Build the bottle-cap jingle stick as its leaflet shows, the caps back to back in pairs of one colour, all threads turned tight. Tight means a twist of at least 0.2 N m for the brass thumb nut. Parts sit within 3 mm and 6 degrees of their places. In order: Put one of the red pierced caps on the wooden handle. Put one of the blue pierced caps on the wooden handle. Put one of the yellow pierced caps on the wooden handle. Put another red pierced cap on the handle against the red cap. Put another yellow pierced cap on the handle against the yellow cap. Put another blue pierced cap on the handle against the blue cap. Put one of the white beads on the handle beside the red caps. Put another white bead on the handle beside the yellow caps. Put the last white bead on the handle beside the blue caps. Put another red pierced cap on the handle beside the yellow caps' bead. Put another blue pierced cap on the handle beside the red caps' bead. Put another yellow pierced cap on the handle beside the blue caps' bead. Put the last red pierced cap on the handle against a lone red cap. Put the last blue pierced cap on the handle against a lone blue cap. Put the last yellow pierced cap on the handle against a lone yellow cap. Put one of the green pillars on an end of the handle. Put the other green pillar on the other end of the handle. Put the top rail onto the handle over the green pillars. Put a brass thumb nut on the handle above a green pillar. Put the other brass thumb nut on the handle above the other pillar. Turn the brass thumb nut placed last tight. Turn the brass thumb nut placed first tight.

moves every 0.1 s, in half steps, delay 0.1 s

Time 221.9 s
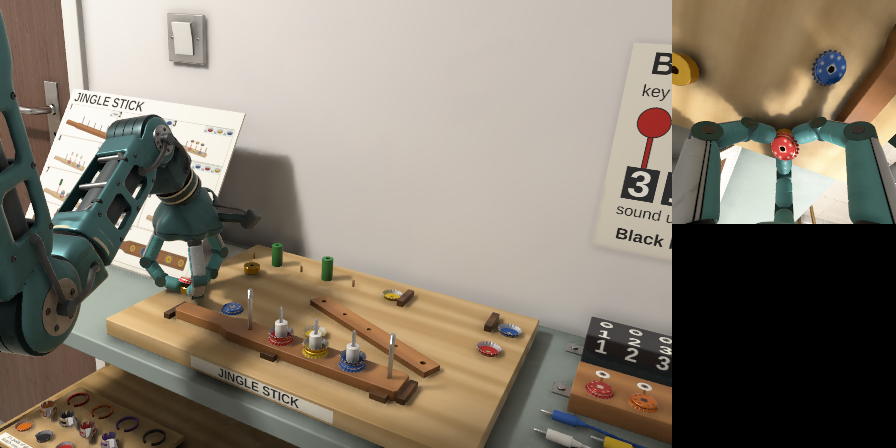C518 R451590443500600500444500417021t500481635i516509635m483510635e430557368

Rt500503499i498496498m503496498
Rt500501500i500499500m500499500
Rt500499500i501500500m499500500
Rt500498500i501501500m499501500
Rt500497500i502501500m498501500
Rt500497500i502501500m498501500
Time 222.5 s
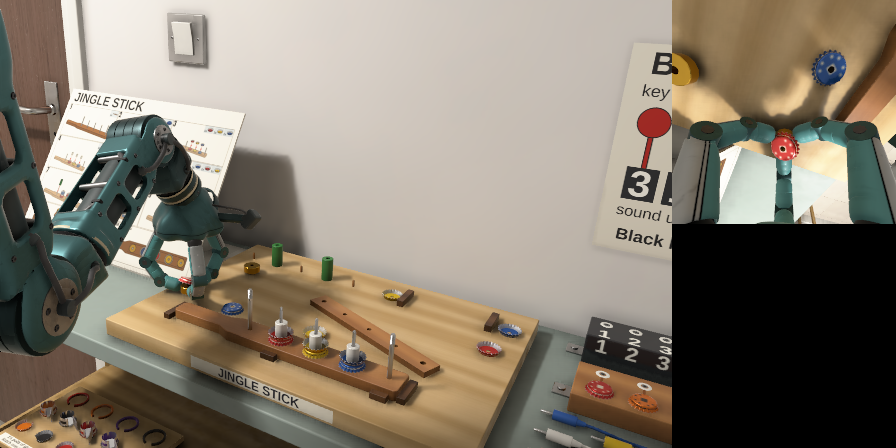C518 R451590442500600500444500417025t500479636i518510636m482510636e430557368

Rt500495500i505503500m495503500
hold
Rt500497501i504502501m497502501
hold
hold
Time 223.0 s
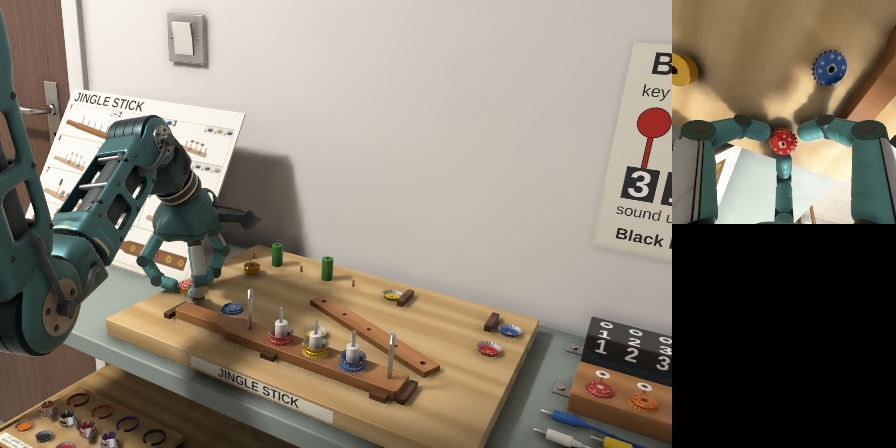C518 R451590443500600500444500417036t500473637i523513636m477513637e430557368

hold
R500498500
R500494500
R500492500
R500494500
R500496500
hold
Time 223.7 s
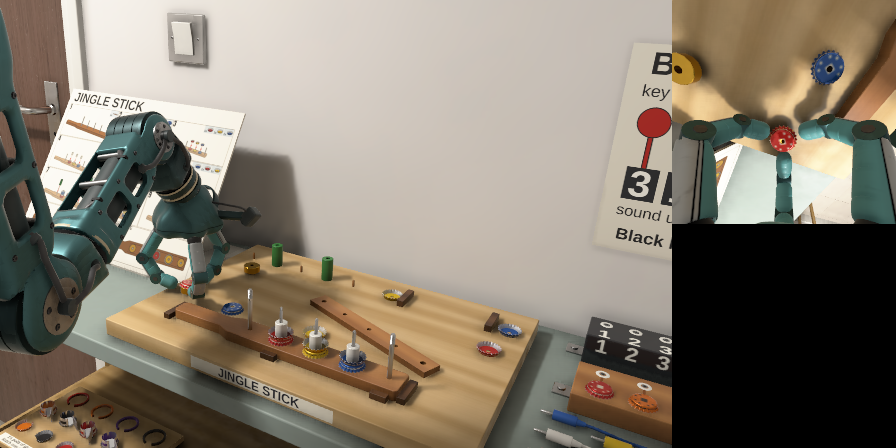C518 R451589443500600500444500417036t500473637i523513637m477513637e430557368

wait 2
Rt500502500i499499500m501499500
Rt500504499i497498499m503498499
Rt500503500i499499500m501499500
Ri499499499m501499499
Rt500501499i498499499m502499499
Rt500499500i499500500m501500500
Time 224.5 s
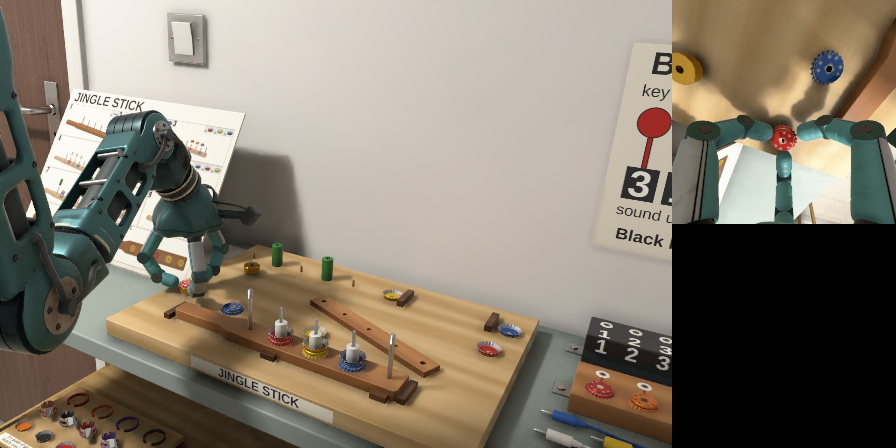C518 R451589443500600500444500417029t500477636i520512635m480512636e430557368

Rt500501499i498499499m502499499
Rt500500501i500500501m500500501
Rt500501500i499499500m501499500
Rt500501500i498499500m502499500
Ri499500500m501500500
Rt500500501i500500501
hold
Rt500495501i505503501m495503501
Rt500495500
hold
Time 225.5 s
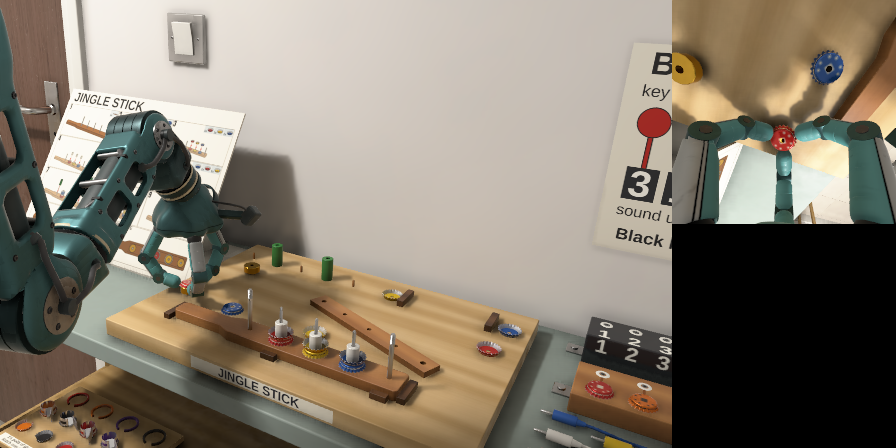C518 R451589443500600500444500417032t500475637i521512637m479512636e430557368

hold
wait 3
R500498500
R502496498
R503494496
R503496495
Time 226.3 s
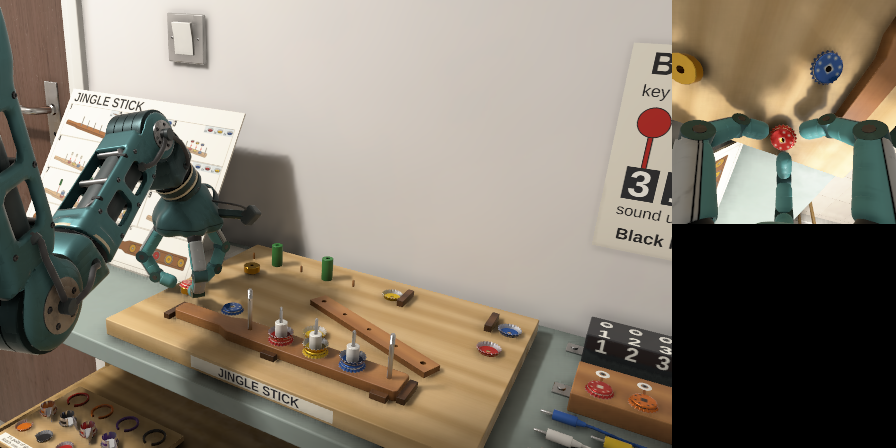C518 R451588442500600500444500417038t500472637i524514637m476514637e430557368

R502498492
hold
R498500498
R496500499
R496500497
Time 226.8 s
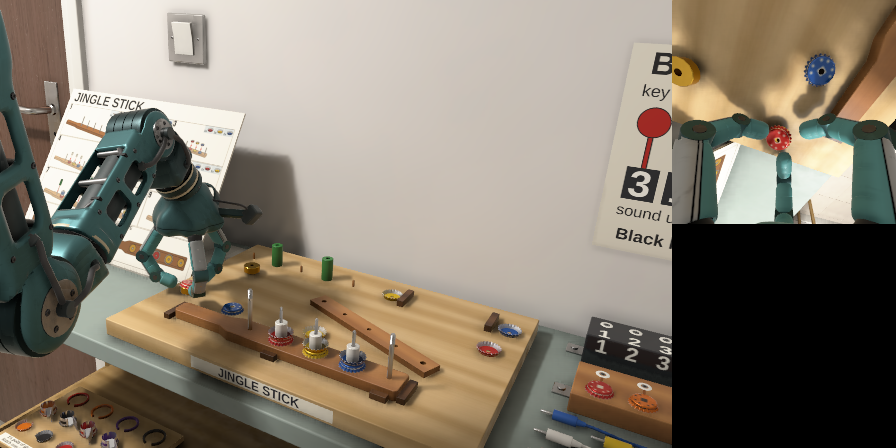C518 R451588441500600500444500417038t500472637i524514637m476514637e430557367

R496500497
R496500497
R496500497
R498500500
hold
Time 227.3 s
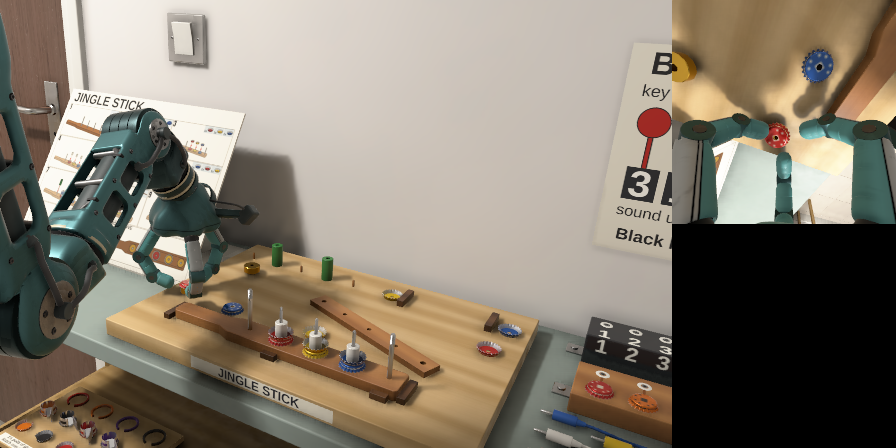C518 R450588440500600500444500417038t500472637i524514637m476514637e430558367

hold
hold
R502500502
R501500506
R500502508
R500502508
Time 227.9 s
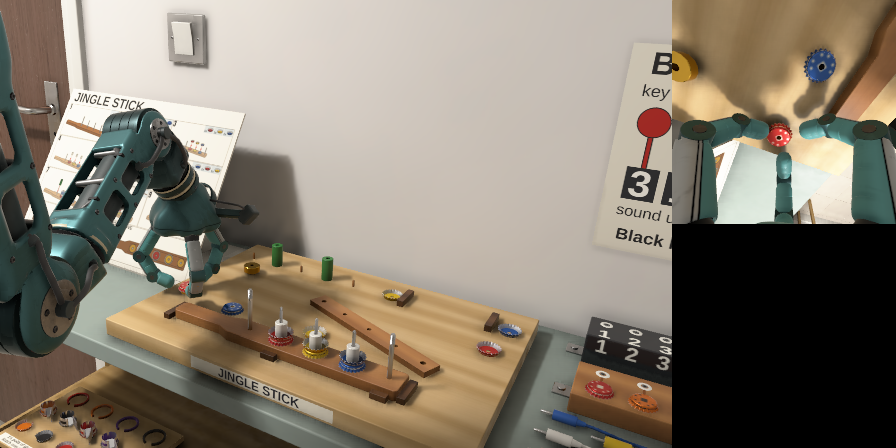C518 R451588442500600500444500417038t500472637i524514637m476514637e430557368

R501504506
R502506502
R500506500
R500504500
R500502500
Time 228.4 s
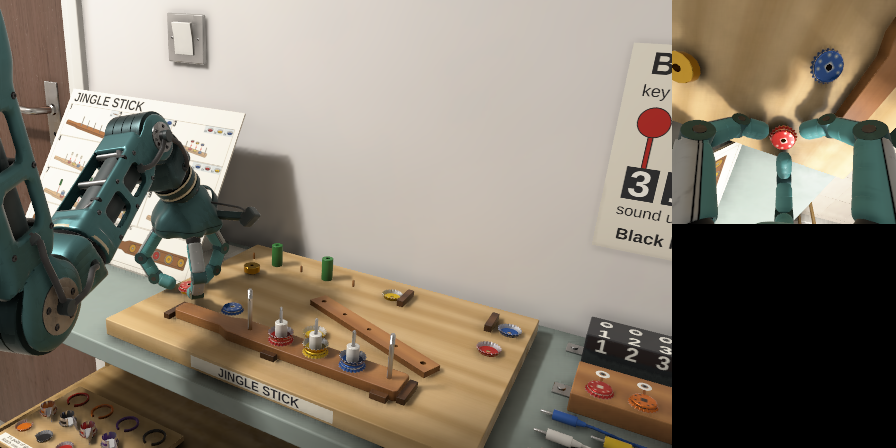C518 R451589442500600500444500417038t500472637i524514637m476514637e430557368

hold
hold
R500500500
R502502500
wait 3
R500498502
hold
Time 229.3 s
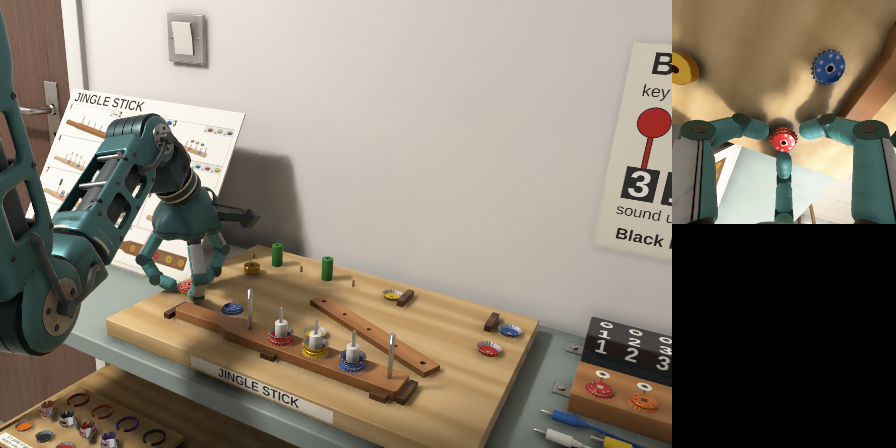C518 R451590442500600500444500417038t500472637i524514637m476514637e430557368

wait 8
R500500498
hold
hold
hold
Rt500506500i495497500m505497500
hold
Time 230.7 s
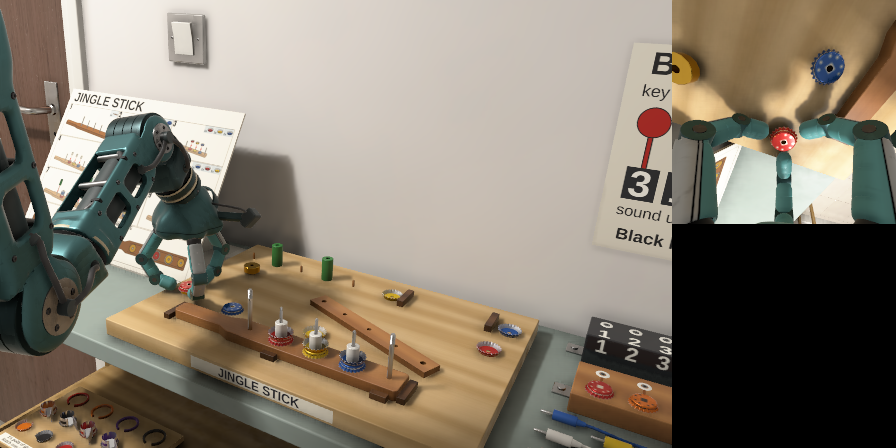C518 R451590442500600500444500417037t500473637i523514637m477513637e430557368

hold
Rt500503500i495497500m505497500
Rt500502500i495497500m505497500
Rt500503500m502499500
Rt500500499i498499498m502499498
Rt500502498i495497496m505497496
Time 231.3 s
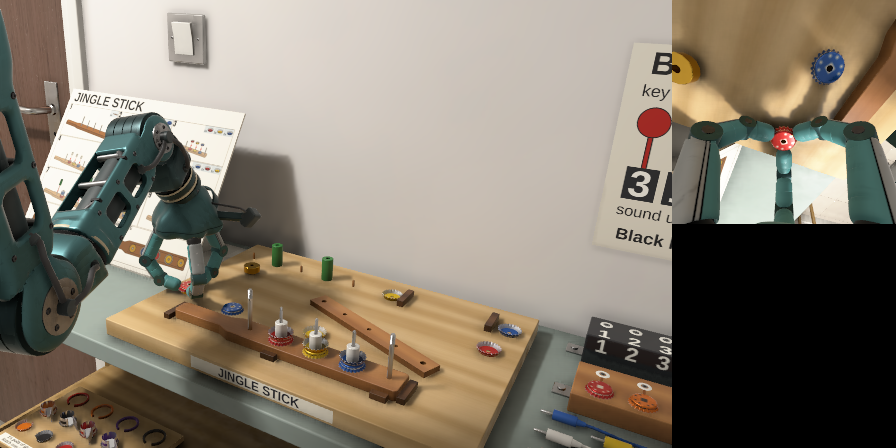C518 R451589442500600500444500417024t500479637i517510638m482510638e430557368

Rt500503497i494496495m507496495
R500500500
Rm505497497
Ri495497497
Rm505497497
hold
